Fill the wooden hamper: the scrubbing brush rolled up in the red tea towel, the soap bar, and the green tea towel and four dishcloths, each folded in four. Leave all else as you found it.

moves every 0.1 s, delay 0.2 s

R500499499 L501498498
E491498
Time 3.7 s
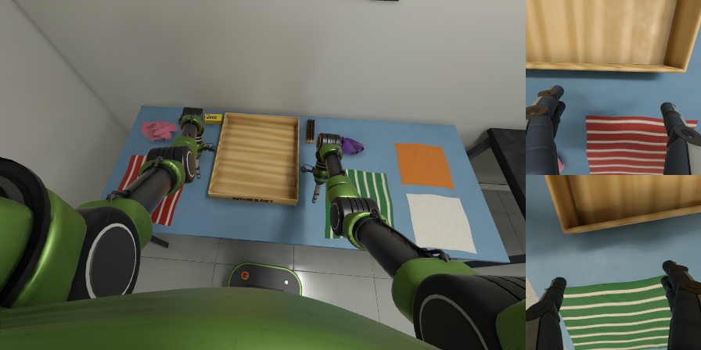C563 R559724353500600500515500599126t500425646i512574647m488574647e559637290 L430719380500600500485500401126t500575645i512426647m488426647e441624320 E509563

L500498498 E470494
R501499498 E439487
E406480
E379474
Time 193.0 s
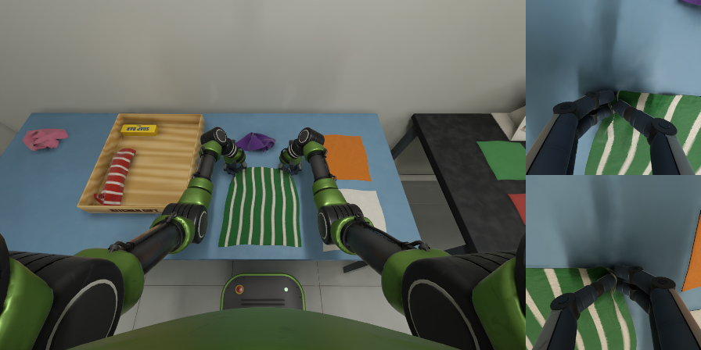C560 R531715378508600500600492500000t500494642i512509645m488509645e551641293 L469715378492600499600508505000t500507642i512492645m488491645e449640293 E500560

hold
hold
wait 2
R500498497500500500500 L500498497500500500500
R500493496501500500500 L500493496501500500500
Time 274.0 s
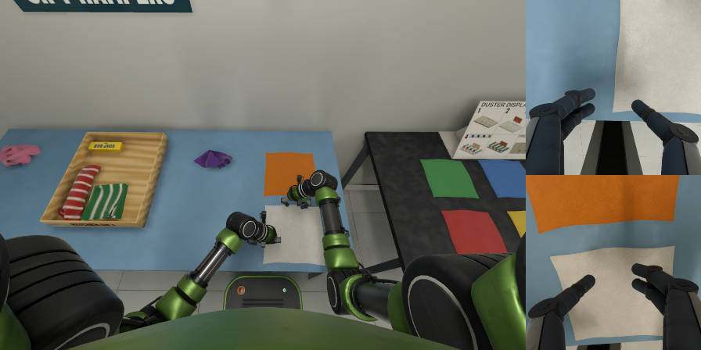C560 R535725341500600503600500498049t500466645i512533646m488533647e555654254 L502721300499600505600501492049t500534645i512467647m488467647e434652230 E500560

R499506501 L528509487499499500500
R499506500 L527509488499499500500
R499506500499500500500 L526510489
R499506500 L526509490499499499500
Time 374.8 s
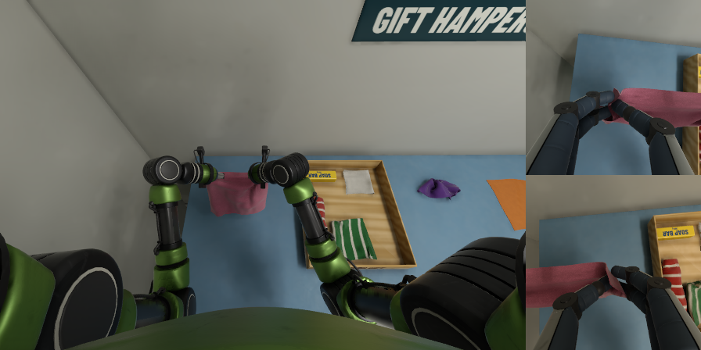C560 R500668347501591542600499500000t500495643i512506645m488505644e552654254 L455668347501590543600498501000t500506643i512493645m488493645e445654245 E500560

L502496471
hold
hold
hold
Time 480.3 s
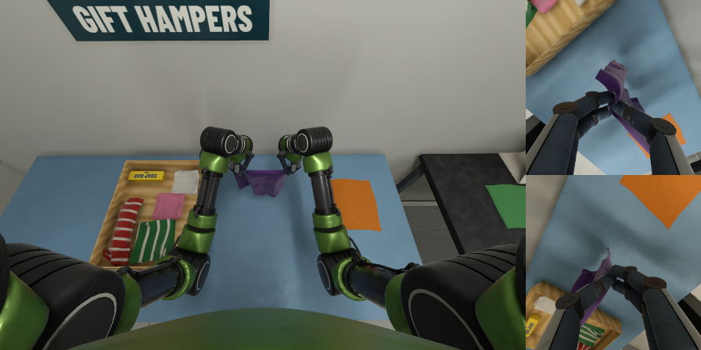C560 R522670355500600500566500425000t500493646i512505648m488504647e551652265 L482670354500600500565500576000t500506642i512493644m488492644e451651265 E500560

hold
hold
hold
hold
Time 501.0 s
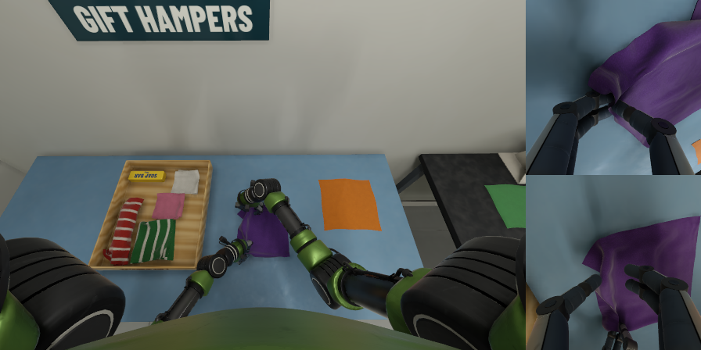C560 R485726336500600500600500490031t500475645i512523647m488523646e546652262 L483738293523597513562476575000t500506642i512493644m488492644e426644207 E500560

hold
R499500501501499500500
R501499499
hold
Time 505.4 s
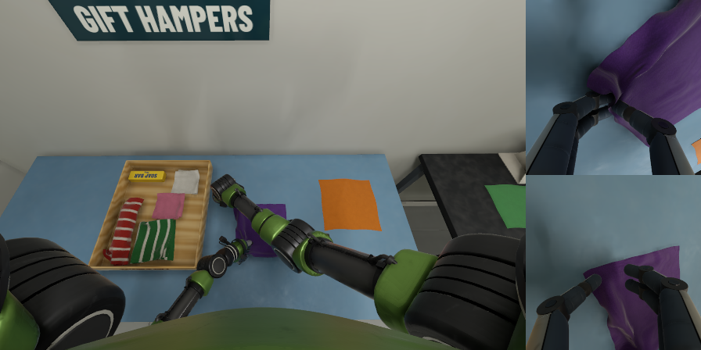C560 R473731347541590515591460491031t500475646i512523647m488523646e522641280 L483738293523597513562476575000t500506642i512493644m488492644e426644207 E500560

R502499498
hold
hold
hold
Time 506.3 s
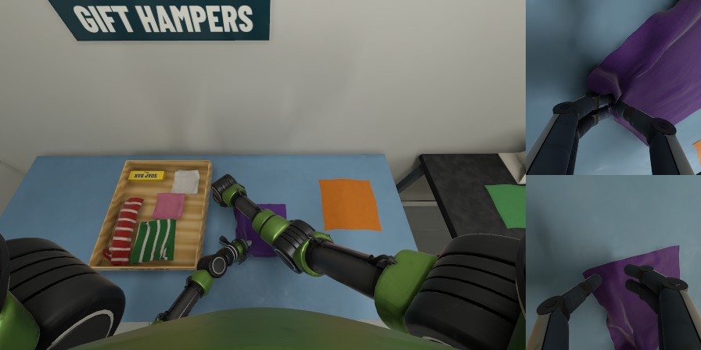C560 R473731346540591514592461491031t500475646i512523647m488523646e523641279 L483738293522597512563476574000t500506642i512493644m488492644e426644207 E500560

R506496499498499505500m500501500 L499501498498506505500t500511503i500491502m500492502
R506495500498499505500i500501500 L499501498499506505500t500510503
R506496499498500505500 L498501498499505505500t500510502i500491501m500491501
R506497499498500505500t500499500i500501500m500501500 L497501497498505505500t500505501i500495501m500495501
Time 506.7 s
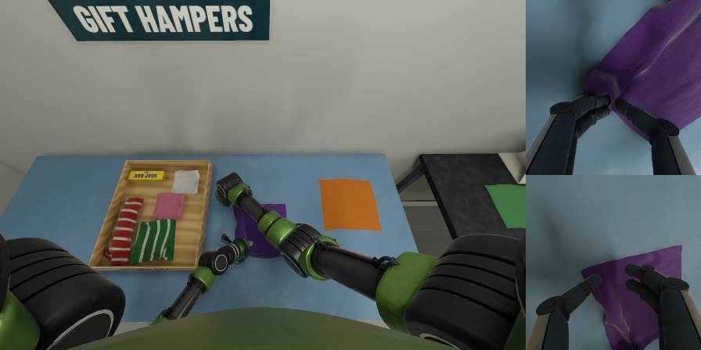C560 R474729346534593513594467492033t500474646i512524647m488524647e527644277 L482739293516598508570482569009t500513644i512487646m488488646e427645209 E500560

R506496499498500504500 L497501496498506506500t500506500i500494500m500493500
R507496499498499504500i500501500m500501500 L497501497498506506500m500496500
R506496499498500505500 L497501497498506505500t500506500i500494500m500494500
R506497500499500505500t500499500i500501500m500501500 L496500496498506505500
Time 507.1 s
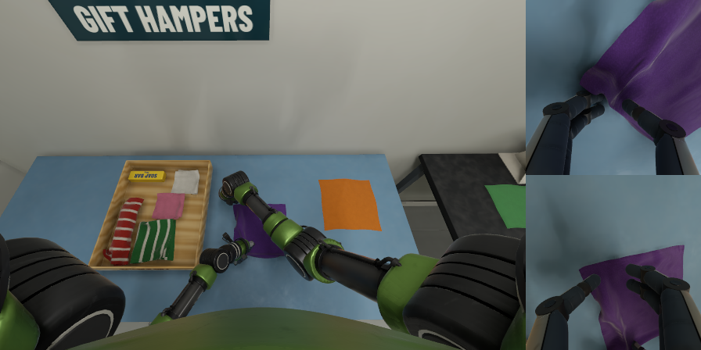C560 R476728346529595511596472493034t500474646i512525647m488525647e530645276 L481740292510599506576489564024t500521646i512480647m488480647e428645210 E500560

R507497499499500505500 L494500496499505504500
R507497499498499505500i500501500m500501500 L492500495499505502500m500498500
R507497499498499505500 L489500494499505501500
R507497499498499505500t500499500i500501500m500501500 L486500494499505500500
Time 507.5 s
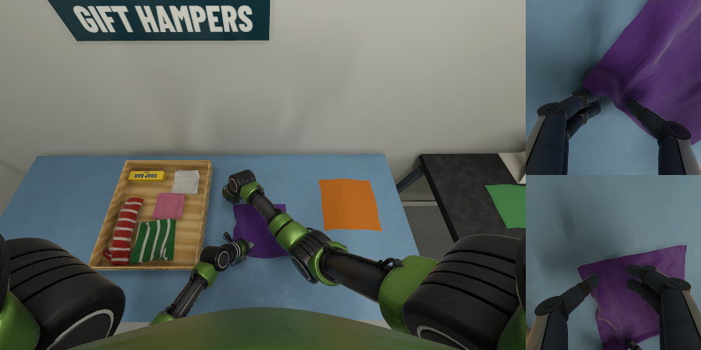C560 R478727346523597509597478494036t500473646i512526647m488526647e533647274 L479740291505600503581494559033t500526646i512475647m488475647e428646210 E500560

R507498499498500504500 L484500494499504501500
R507497499498500504500m500501500 L483500494500504501500t500501500i500499500
R507497500499500505500 L483499494500504501500
R507497499499500505500t500499500i500501500m500501500 L484499494499504501500
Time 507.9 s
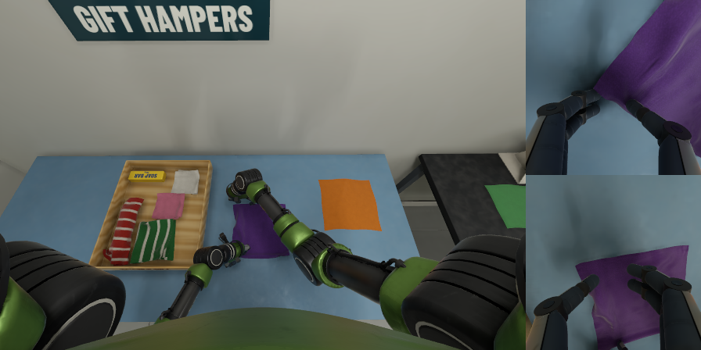C560 R480726346517598506599483496038t500472646i512527647m488527647e536648273 L474740289505600501584495554034t500526646i512475647m488475647e432645206 E500560

R507498499498499505500 L487500495499504501500
R508498499498499505500i500501500m500501500 L490499496499505501500t500501500i500499500m500499500
R508499499498500505500 L493494496499506501500
R508499499498500504500t500499500i500501500m500501500 L495487497500507502500t500502500i500498500m500498500
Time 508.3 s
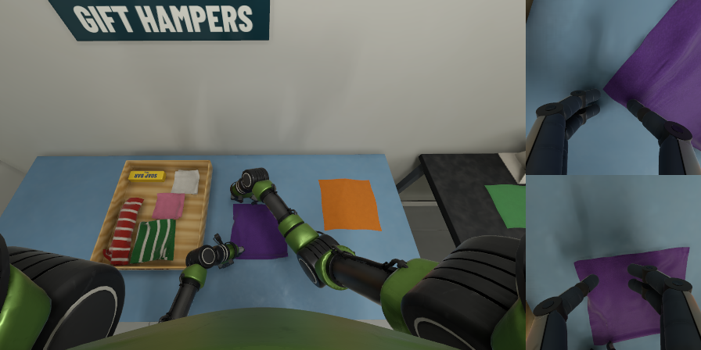C560 R483726346511599504599490496039t500471646i512527647m488527647e539649272 L468740287504600501587496550036t500527646i512474647m488474647e438644203 E500560

R507498499498500504500 L497479498500507502500
R507498499499499505500i500501500m500501500 L498474498500507502500t500502500i500498500m500498500
R508499499499499505500 L499474499500507502500m500498500
R508500498499500505500t500499500i500501500m500501500 L499478499500507502500i500498500m500498500
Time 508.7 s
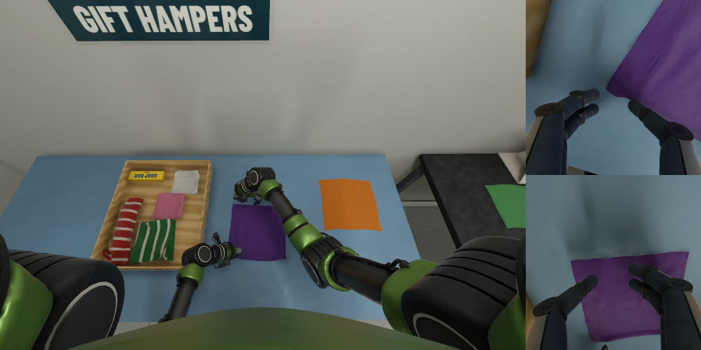C560 R485725346505600502600495497041t500470646i512528647m488528647e541649271 L466735287502600500591498542039t500529646i512472647m488473647e441643201 E500560

R508500498499500503500i500501500m500501500 L502485499500508501500t500501500
R508499499t500498500i500502500m500502500 L505491500500509501500t500501500i500498500m500498500
R507499498 L509494501500510500500
R507499498 L513496501500510500500t500502500
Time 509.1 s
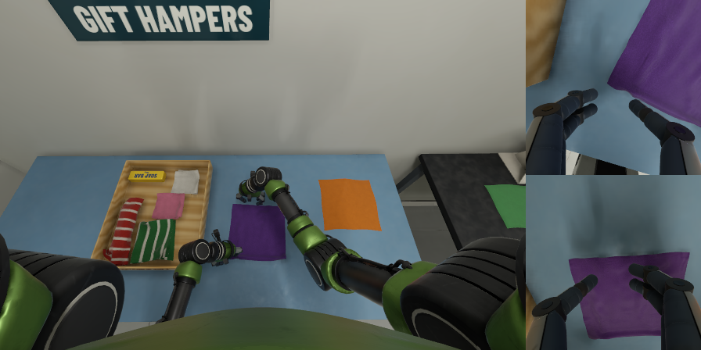C560 R488725346500600501600500497042t500470646i512529647m488529647e543650270 L466728287500600500594500533042t500530646i512471647m488471647e440642200 E500560

R508500497i500501500 L518496502500510500500i500499500
R509500497t500499500i500501500m500501500 L522497502500510500500i500499500m500499500
R509500497i500501500 L527497504500510500500i500499500
R509499497t500498500i500502500m500502500 L530498504500510500500t500501500i500498500m500498500
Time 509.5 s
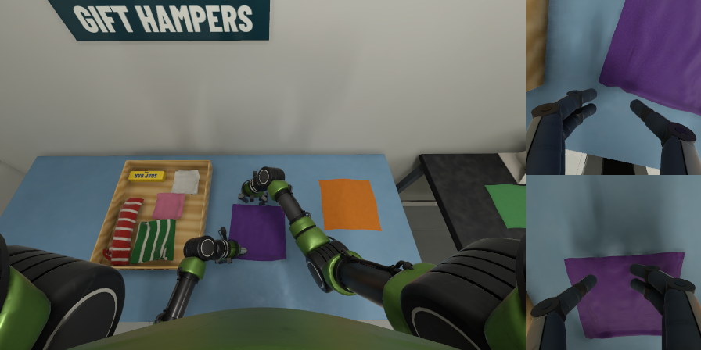C560 R490725345500600501600500497045t500468646i512531647m488530647e544650269 L471726287500600500598500521045t500532646i512469647m488469647e437644202 E500560

R509499497 L534498505500510500500
R509499497m500502500 L537498505500510499500t500502500
R509500497i500501500 L540498506500510499500
R509500497t500499500 L539499505500510499500
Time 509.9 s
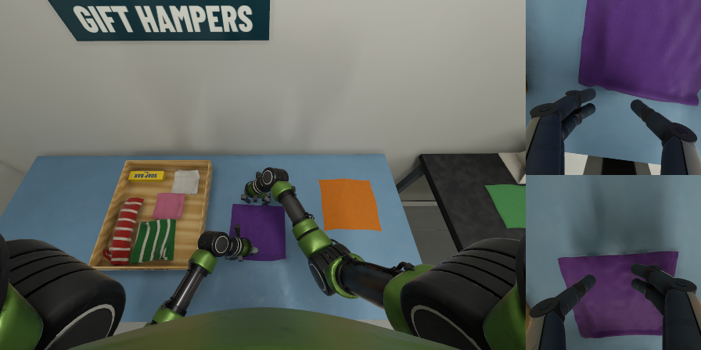C560 R493725345500600501600500497048t500467646i512532647m488532647e546651267 L482725289499600501600501508048t500533646i512468647m488468647e431646211 E500560

L528499503
R503499498 L514499501499503500500
hold
hold
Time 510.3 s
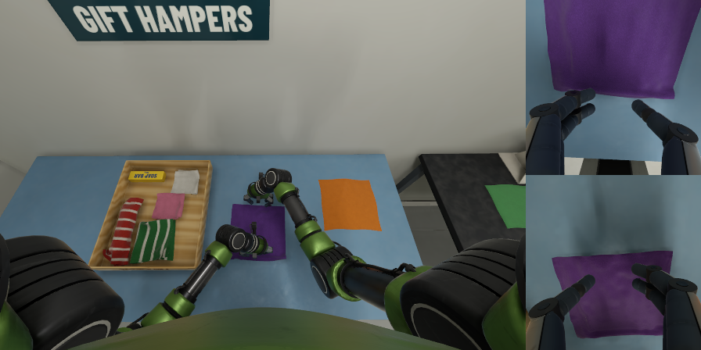C560 R496725344500600501600500497050t500466646i512533647m488533647e547651265 L494725291500600500600500498049t500534646i512468647m488468647e429650221 E500560

hold
R499508498 L499508500
R499516497 L499516502
R498521496500500499500 L499521503
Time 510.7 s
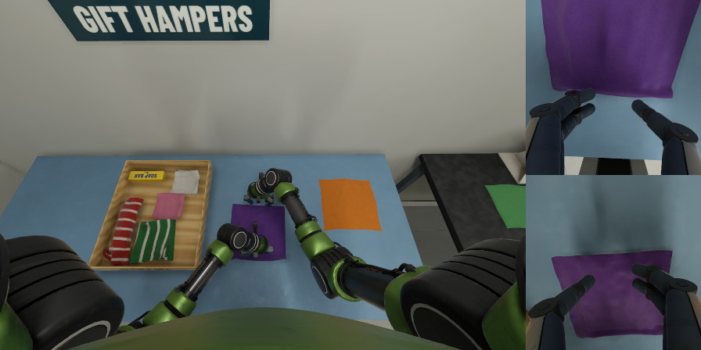C560 R496726344500600501600500497050t500466646i512533647m488533647e547652265 L494725291500600500600500497049t500534646i512468647m488468647e430650222 E500560

R498520496 L499521503501501501500
R498519496500501499500 L499519502
R499517496 L499517501
R499515497 L500514500
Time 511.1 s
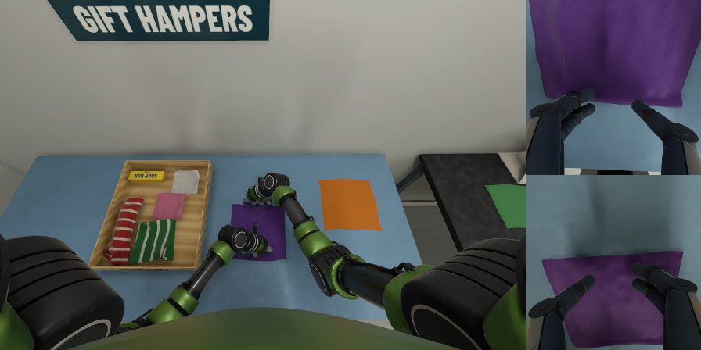C560 R495733343501600500600499497050t500466646i512533647m488533647e546651266 L494733292499600500600501497049t500534646i512468647m488468647e432651224 E500560

R499512497 L500513500
R500510498 L500511500500500501500
R500509499 L500510500
R500508500 L500508499
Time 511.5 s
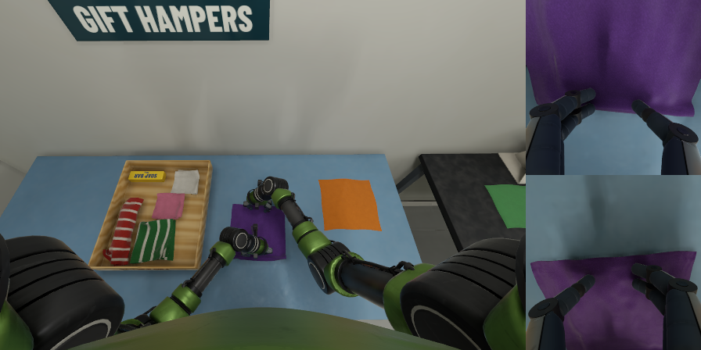C560 R495738342501600500600499497050t500466646i512533647m488533647e545651268 L494738293499600500600501497049t500534646i512468647m488468647e433651226 E500560

R500507499 L500507499
R500506499 L500506499
R501504499 L500504499
R501504499 L500503499
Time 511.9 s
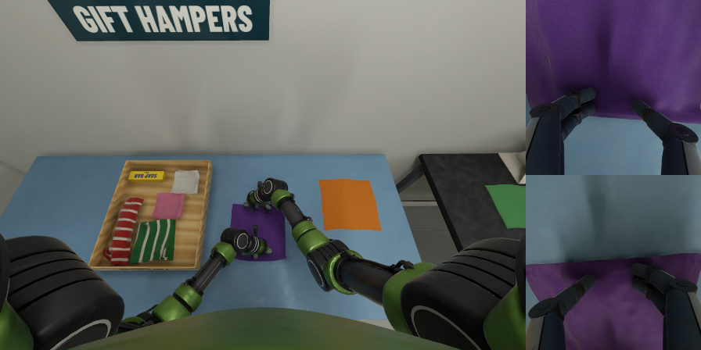C560 R495741342501600500600499497050t500466646i512533647m488533647e545650269 L494741293498600500600502497049t500534646i512468647m488468647e434652227 E500560

hold
Lt500501500
Rt500502500i500498500m500498500 Lt500499500i500501500m500501500
Rt500507499i500495499m500495499
Rt500511498i500492499m500492499 Lm500502500
Ri500492499m500492499
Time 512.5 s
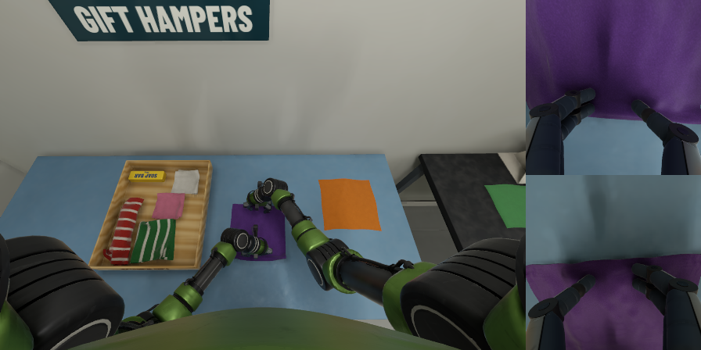C560 R495742343501600501600499497049t500467645i512533647m488533647e544650270 L494741294498600500600502497049t500533645i512467647m488467647e434652228 E500560

Rt500507498i500493499m500493499 Lt500496500i500503500m500503500
Rt500503500i500496500m500496500 Lt500488497i500509498m500509498
Rt500500501 Lt500481495i500515497m500514497
Ri500500501m500500501 Li500513497m500513497
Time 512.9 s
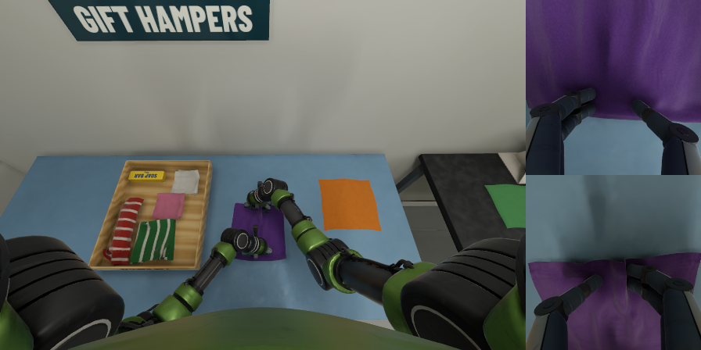C560 R495742342501600501600499497031t500477643i512525645m488525645e544650270 L494741293498600500600502497048t500533645i512468647m488468647e434652227 E500560

Lt500493499i500507499m500507499
Rt500498501 Lt500500502i500503501m500503501
Lt500502502i500500501m500500501
Rt500496501i500502501m500502501 Lt500504502i500498501m500497501
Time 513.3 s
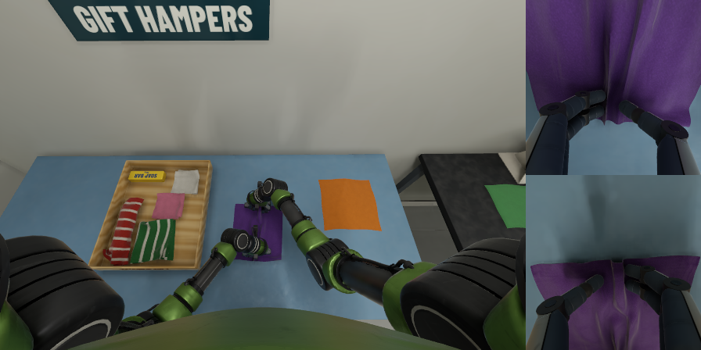C560 R495742342501600501600499497028t500478644i512523645m488524645e544650270 L494742293498600500600502497017t500516641i512482644m488482644e434652227 E500560

Rt500494502i500504501m500504501 Lt500509502i500493502m500493502
Rt500492502i500505501m500505501 Lt500512502i500490502m500490502
Ri500505501m500505501 Lt500512502i500490502m500490502
Rt500493501i500505501m500505501 Lt500510502i500491501m500491501
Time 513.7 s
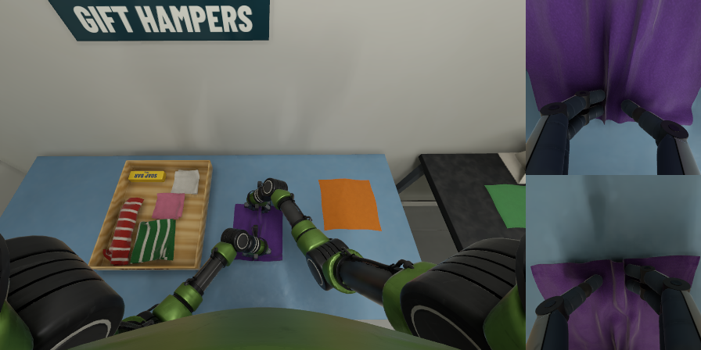C560 R495742342501600501600499497031t500476644i512524646m488525646e544650270 L494742293498600500600502497025t500521644i512479645m488479645e434652228 E500560

Rt500493501i500504501 Lt500508502i500493501m500493501
Rt500493501i500504501m500504501 Li500494501m500495501
Rt500498501i500501501m500501501 Lt500503501i500498500m500498501
Rt500505500i500497500m500496500 Lt500496499i500505499m500504499
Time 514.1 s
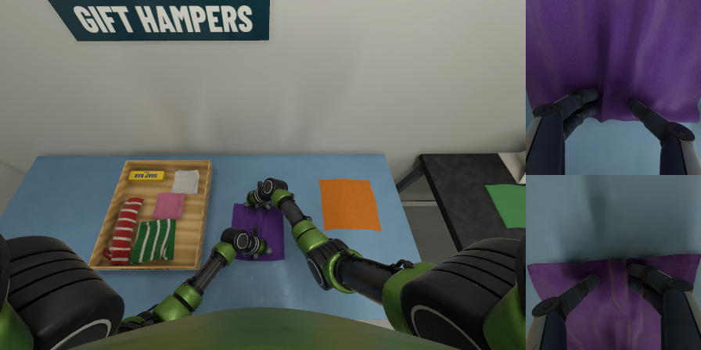C560 R495742343501600501600499496040t500471645i512528646m488528646e544650270 L494741294498600500600502497041t500529645i512470647m488470646e434652227 E500560

Rt500512497i500492498m500492498 Lt500488497i500511498m500510498
Rt500516495i500488497m500488497 Lt500482495i500515497m500515497
Rt500510497i500492498m500492498
Rt500503500i500497500m500497500 Lt500494499m500506499
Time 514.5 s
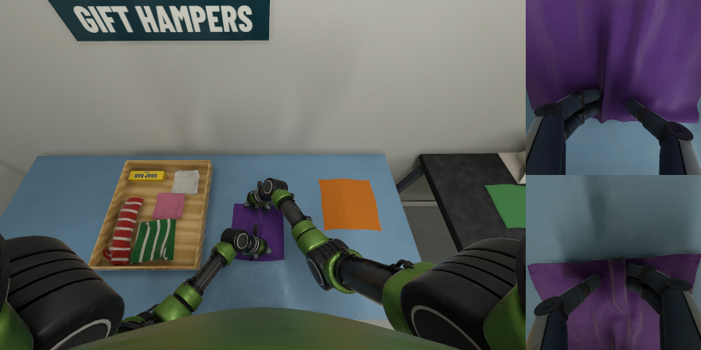C560 R495742342501600501600499497029t500478644i512524645m488523645e544650270 L494742293498600500600502497029t500522643i512476645m488475645e434652227 E500560

Rt500498502i500500501m500500501 Lt500500502i500502501m500502501
Rt500497503i500501502m500502502 Lt500503502i500500501m500499501
Rt500494502i500504502m500504502 Lt500507503i500496502m500496502
Rt500491502i500507502m500507502 Lt500511503i500491502m500492502
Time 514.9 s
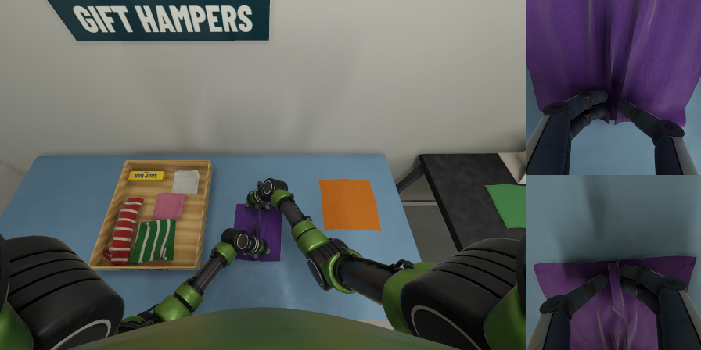C560 R495742342501600501600499496018t500483643i512518644m488518644e544650270 L494742293498600500600502497013t500514642i512484644m488483644e434652227 E500560

Rt500490502i500508502m500507502 Lt500512503i500490502m500491502
Rt500491502i500507501m500507501 Lt500512502i500491501m500492501
Rt500493502i500506501m500507501 Lt500510502i500494501m500494501
Rt500494502i500506501m500506501 Lt500509502i500495501m500495501
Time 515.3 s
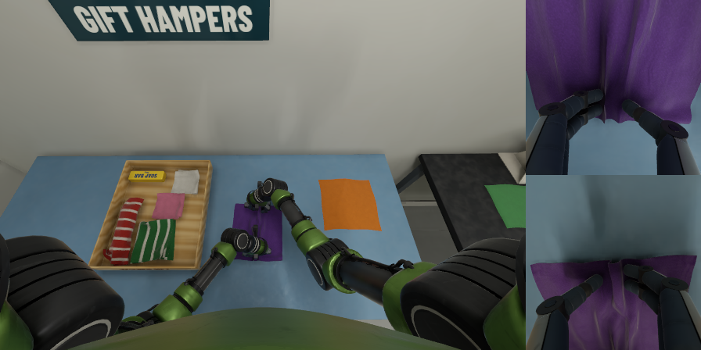C560 R495742343501600501600499497029t500476644i512523646m488523646e544650270 L494742293498600500600502497028t500522644i512476646m488477646e434652227 E500560

Lt500508502
R501503497499500499500t500501500i500499500m500499500 Lt500499500i500502499m500501500
Rt500508498i500493499m500493499 Lt500491498i500508498m500507498
Rt500514495i500488497m500488497 Lt500484496i500513497m500513497
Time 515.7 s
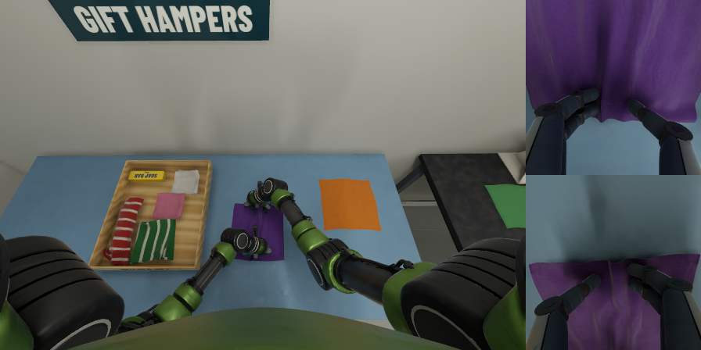C560 R495742343501600501600499496037t500474645i512528647m488527647e544650270 L494741294498600500600502497038t500527645i512472647m488472647e434652227 E500560

R501503498t500514495i500488497m500488497 Lt500482494i500514496m500514496
Rt500507499i500493499m500493499 Lt500490497i500509498m500509498
Rt500500502i500498501m500498501 Lt500498500i500504500m500504500
Rt500497503i500501502m500501502 Lt500503503i500500502m500500502
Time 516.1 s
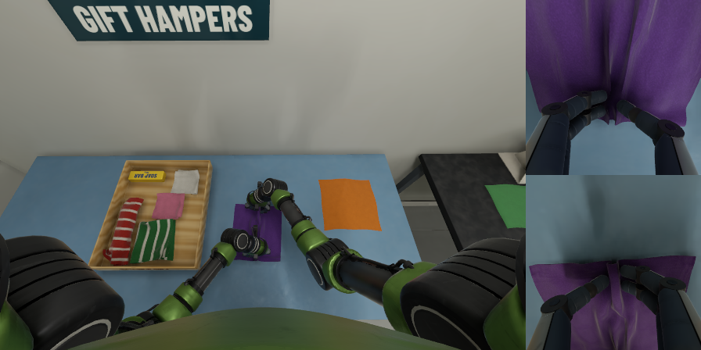C560 R495742342502600500600498496012t500487641i512516644m488516644e544650270 L494742293498600500600502497009t500511641i512485643m488485643e434652227 E500560

Rt500497501m500502501 Lt500504503i500499502m500498502
Rt500494502i500504502m500504502 Lt500507503i500496502m500495502
Rt500491502i500507501m500507501 Lt500510503i500492502m500492502
Rt500491503i500508502m500507502 Lt500511502i500491502m500492502
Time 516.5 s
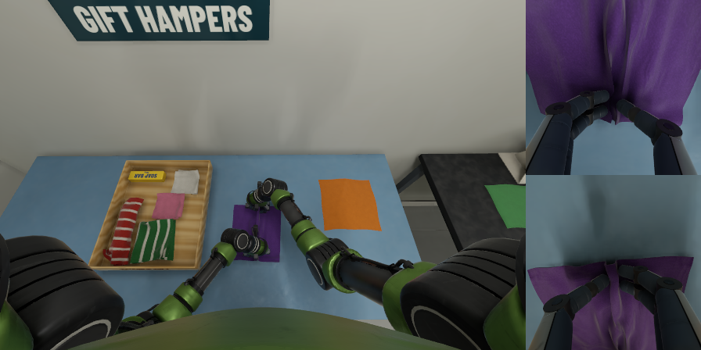C560 R495742342502600500600498497013t500485643i512515645m488516645e544650270 L494742293498600500600502497010t500513643i512486645m488485645e434652227 E500560

Rt500491502i500508501m500507501 Lt500510502i500492501m500493501
Rt500492502i500506501m500506501 Lt500509502i500494501m500494501
Rt500492502i500505501m500505501 Lt500508502i500495501m500495501
hold
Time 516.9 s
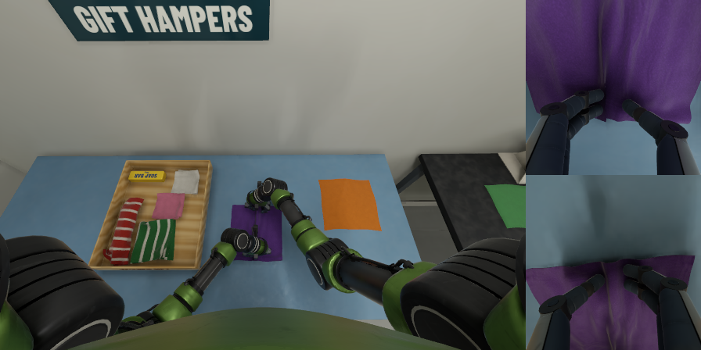C560 R495742342501600500600499497026t500479645i512522646m488522646e544650270 L494741293498600500600502497026t500521645i512478646m488478646e434652227 E500560

Rt500501500i500499500m500499500 Lt500499500i500502500m500501500
R501504498500500499500t500509497i500493498m500493498 Lt500493498i500507498m500506498
Rt500517494i500486496m500486496 L500503499500500501500t500485495i500513496m500512496
Rt500523490i500481494m500481494 Lt500478491i500518494m500518494
R501502498500500499500t500519492i500484495m500483495 L500501500500500501500t500480490i500516494m500517494
